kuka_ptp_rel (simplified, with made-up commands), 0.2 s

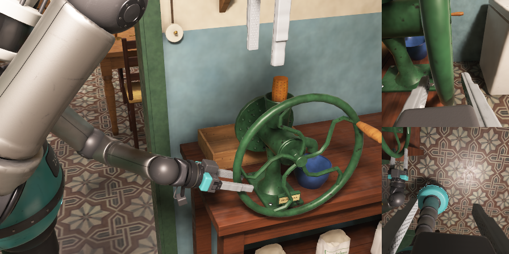R joints 143 6 -137 40 -30 111 -157, 441 -108 584, 0 0 -100, 0 -100 0, 80. L joints 22 32 -52 110 -24 -65 69, 511 115 161, 92 6 -39, 6 -100 0, 46. Torso joints 331. Camera 195 -621 743, 21 86 -46, 97 -25 -3

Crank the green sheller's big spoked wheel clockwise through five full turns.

R: PTP_REL {A1 -0.09, A2 -0.18, A3 0.01, A4 -0.49, A5 0.00, A6 0.28, A7 -0.12}
L: PTP_REL {A1 -1.86, A2 -3.36, A3 -0.08, A4 -12.08, A5 -10.58, A6 10.17, A7 9.59}
SET_torso({t1 -0.9})
